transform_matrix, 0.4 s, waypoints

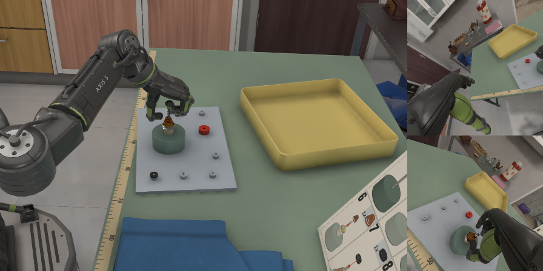R 507 -272 83, 1 0 -100, 100 2 1, 17, tips 17 24 107, 17 70 108, 6 42 72, -10 41 62, -22 39 57. L 426 36 320, 0 0 -100, -100 0 0, 96, tips 15 12 123, 21 -106 124, 4 -106 125, -13 -107 122, -28 -104 102. Base. Camera 241 -1106 674, 31 75 -59, 93 -36 4
right matrix: -0.017 1.000 0.006 0.507 1.000 0.017 -0.001 -0.272 -0.001 0.006 -1.000 0.083; gripper: 0.017; thumb: 0.017 0.024 0.107; index: 0.017 0.070 0.108; middle: 0.006 0.042 0.072; ring: -0.010 0.041 0.062; little: -0.022 0.039 0.057
left matrix: 0.001 -1.000 -0.002 0.426 -1.000 -0.001 0.001 0.036 -0.001 0.002 -1.000 0.320; gripper: 0.096; thumb: 0.015 0.012 0.123; index: 0.021 -0.106 0.124; middle: 0.004 -0.106 0.125; ring: -0.013 -0.107 0.122; little: -0.028 -0.104 0.102
base: 0.000 0.000 0.000

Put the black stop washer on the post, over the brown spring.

right matrix: -0.017 1.000 0.006 0.479 1.000 0.017 -0.002 -0.316 -0.002 0.006 -1.000 0.086; gripper: 0.016; thumb: 0.017 0.025 0.107; middle: 0.006 0.043 0.075; ring: -0.010 0.041 0.065; little: -0.022 0.039 0.059
left matrix: 0.001 -1.000 -0.002 0.426 -1.000 -0.001 0.000 0.037 0.000 0.002 -1.000 0.320
